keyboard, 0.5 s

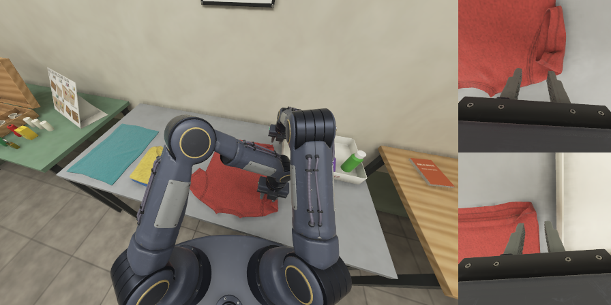R 264 613 597, 7 96 28, 97 0 -25, 31. L 166 631 274, -1 100 0, 97 1 -25, 40. Base. Head 0 50. Camera 708, 0 77 64, 100 0 0

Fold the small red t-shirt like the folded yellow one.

R> f38 w9 L> d44 f22 s11 x3
